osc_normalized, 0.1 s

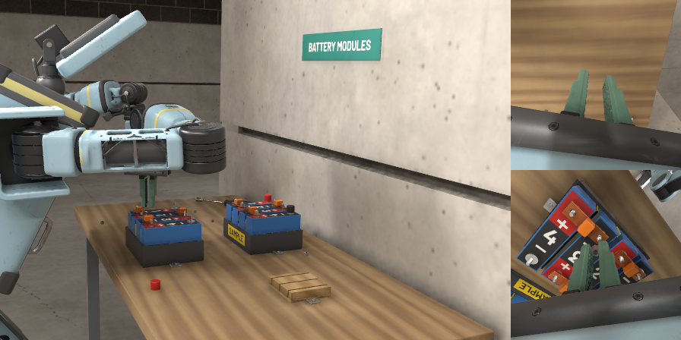R 335 -76 148, 0 -1 -100, -85 53 -1, 9. L 408 382 196, 0 0 -100, 29 96 0, 20. Base. Camera -38 -1511 495, 42 89 -17, 91 -42 3

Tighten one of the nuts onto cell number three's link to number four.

[-0.008, 0.004, -0.025, 0.000, 0.000, 0.000, 1.00, 0.000, 0.000, 0.000, 0.000, 0.000, 0.000, 0.64, 0.000, 0.000, 0.000]
